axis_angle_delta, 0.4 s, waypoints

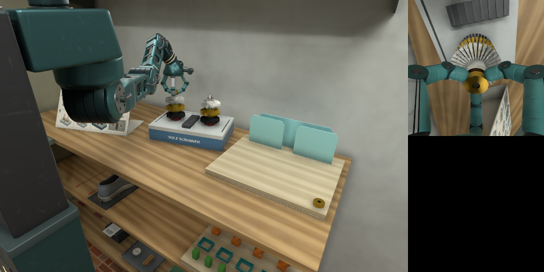R 645 277 1003, 0 1 -100, -91 42 1, 27, tips 0 -21 134, 19 11 134, -19 11 135. Base. Camera -215 -488 1366, 73 51 -45, 57 -82 0

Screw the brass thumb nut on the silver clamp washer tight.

position: 0.0 0.0 0.1; rotation: -0.02 -0.03 -1.00 11.8; gripper: 3.0; thumb: 0.0 -0.2 0.0; index: 0.1 0.1 0.0; middle: -0.1 0.1 0.0
base: 0.0 0.0 0.0
